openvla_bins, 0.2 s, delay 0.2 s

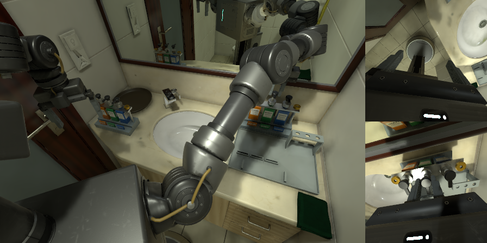R 410 -128 763, 9 70 71, 92 22 -32, 25. L -322 -10 541, 9 70 71, 95 -28 16, 110. Base. Camera 690, -9 -70 -71

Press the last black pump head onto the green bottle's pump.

128 129 128 128 128 128 36 128 128 128 128 128 128 255 128 128 128
